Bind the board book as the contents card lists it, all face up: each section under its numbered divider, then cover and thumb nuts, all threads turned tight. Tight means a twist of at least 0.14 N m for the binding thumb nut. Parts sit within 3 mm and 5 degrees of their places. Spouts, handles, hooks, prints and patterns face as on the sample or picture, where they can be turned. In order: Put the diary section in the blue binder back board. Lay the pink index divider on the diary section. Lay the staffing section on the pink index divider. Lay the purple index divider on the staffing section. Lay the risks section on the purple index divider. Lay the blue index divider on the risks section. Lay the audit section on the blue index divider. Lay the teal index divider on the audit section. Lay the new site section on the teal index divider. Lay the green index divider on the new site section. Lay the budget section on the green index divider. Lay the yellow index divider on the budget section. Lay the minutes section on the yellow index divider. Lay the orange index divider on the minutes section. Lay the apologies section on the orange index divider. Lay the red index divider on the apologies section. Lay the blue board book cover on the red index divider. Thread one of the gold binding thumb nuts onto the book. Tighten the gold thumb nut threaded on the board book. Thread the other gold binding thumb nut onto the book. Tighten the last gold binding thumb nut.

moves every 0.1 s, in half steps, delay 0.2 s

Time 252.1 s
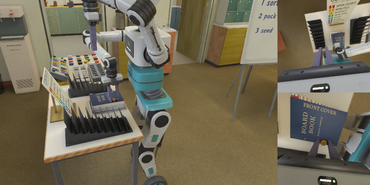C529 R461665523504600501591496541036e416577580 L444569485500600500466500594013e501518439

R500500500500508500500
R500500500502546500500
R500500500504586500500
R500500500504604500500
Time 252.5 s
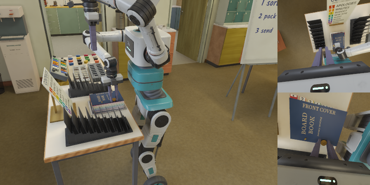C529 R461665523504600501592496538026e416577580 L444569485500600500466500594013e501518439

R500500500504608500500e500502500
R500500500504608500500
R500500500504608500500
R500500500504608500500
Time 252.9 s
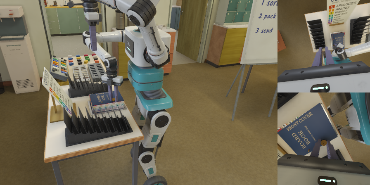C529 R461665523503600501590497457026e416578581 L444569485500600500466500594013e501519439

R500500500504608500500
R500500500504608500500
R500500500504608500500
R500500500504608500500
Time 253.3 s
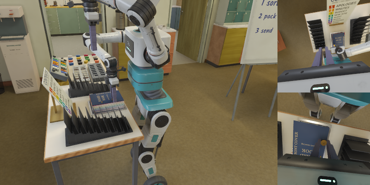C529 R461665522504600500529499404026e416580581 L444569485500600500466500594013e501519439

R500500500506606501500
R500500500506606501500
R500500500504608500500
R500500500504608500500
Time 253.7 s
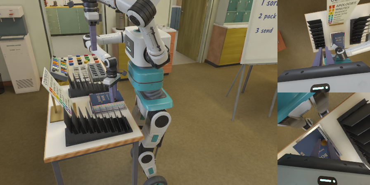C529 R461665522503600500450502414026e416584582 L444569485500600500466500594013e501519439

R500500502504608500500
R500500502504608498500
R500500500504608498500
R500500500506608499500
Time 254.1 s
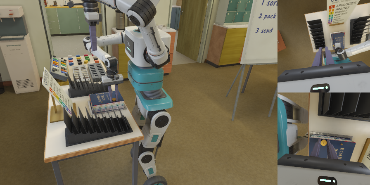C529 R461666522503600500402503479026e416587583 L444569485500600500466500594013e501519439

R500500500504608498500
R500500500504608500500
R500500500504608500500
R500500500504606500500e504514502
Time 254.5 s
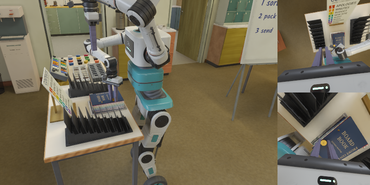C529 R461666522503600501419502558026e417592584 L444569485500600500466500594013e501519439

R500500500504606500500
R500500500504608500500
R502502500504608500500
R502502500506608501500
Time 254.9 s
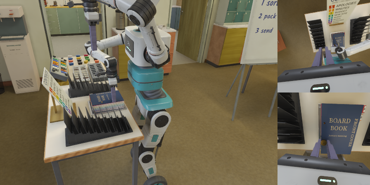C529 R461666522504600500488500599024e418596585 L444569485500600500466500594013e501518439

R502502500506600501500
R500500502504564500500
R500500500498464500500
hold
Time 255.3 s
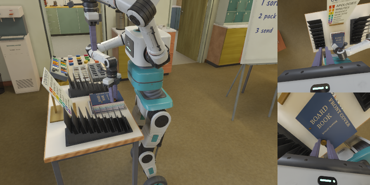C529 R461666522503600500558498582026e419601586 L444569485500600500466500594013e501518439

hold
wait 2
R500500500500500500511
hold
hold
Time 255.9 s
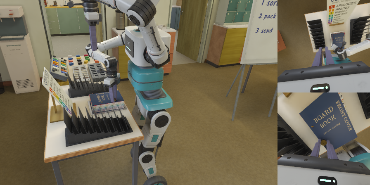C529 R461666522503600500539499592025e419600586 L444569485500600500466500594013e501518439

hold
R500500500500478500500
R500500500498438500500
R500500500496412500500
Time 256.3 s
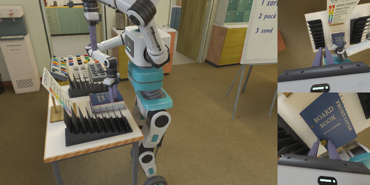C529 R461666522503600500537499593036e419600586 L444569485500600500466500594013e501518439

R500500500496404500500
R500500500496404500500
R500498500496404500500
R500498500498402500500
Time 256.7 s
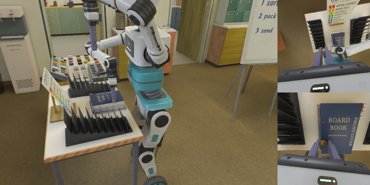C529 R461666522503600500481501598036e418597585 L444569485500600500466500594013e501518439

R500500498496402500500
R500502500496426500500
R500500500498466500500
R500500500500492500500
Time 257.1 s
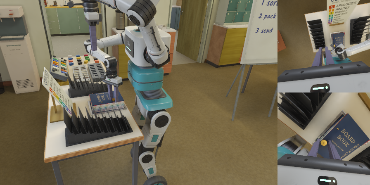C529 R461666522504600500419503559036e417592584 L444569485500600500466500594013e501518439

hold
hold
R500500500500500500464
hold
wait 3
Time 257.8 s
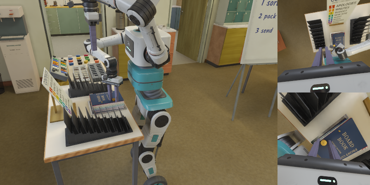C529 R461666522504600500411503546036e417592584 L444569485500600500466500594013e501518439

hold
R500500500500512500500
R500500500502534500500
R500500500502548500500
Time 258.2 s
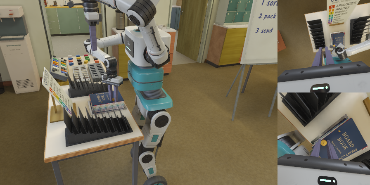C529 R461666522504600500411503546025e417592584 L444569485500600500466500594013e501518439

R500500500502554500500
R500500500500542500500e500500502
R500500500500520500500
hold
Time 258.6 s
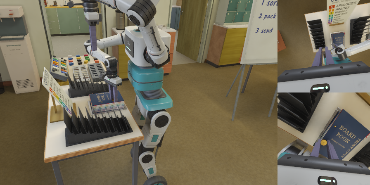C529 R461666522503600500430502571026e417593584 L444569485500600500466500594013e501518439

hold
R500500500500524500500
R500500500502550498500
R500500500502560498500
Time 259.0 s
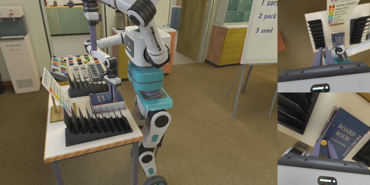C529 R461666522503600500438502579025e417593584 L444569485500600500466500594013e501518439

R500500500502560500500
R498500500502562500500
R500500500502562500500
R500500500502562500500
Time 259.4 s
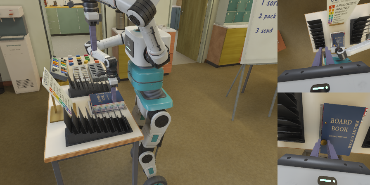C529 R461666522504600500478501597026e418595585 L444569485500600500466500594013e501518439

R500500500502556500500
R500500500502534500500
hold
hold
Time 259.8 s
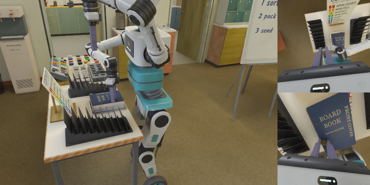C529 R461665522504600500520500598025e418599586 L444569485500600500466500594013e501518439

R500500500500516500500
R500500500502532500500
R500500500502538500500
R500500500502540500500
